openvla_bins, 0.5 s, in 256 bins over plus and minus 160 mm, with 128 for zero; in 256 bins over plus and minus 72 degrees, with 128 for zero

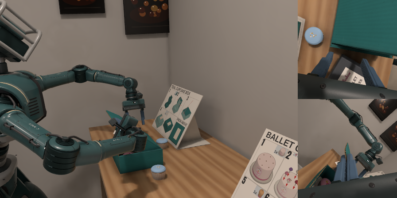R -134 94 1146, -45 -26 85, 44 -90 -5, 2. L -66 126 1404, 14 99 -9, -96 12 -26, 64. Base. Camera 557, -5 -98 -21

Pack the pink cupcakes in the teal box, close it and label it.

126 154 132 149 142 58 9 128 128 128 128 128 128 149 128 128 128
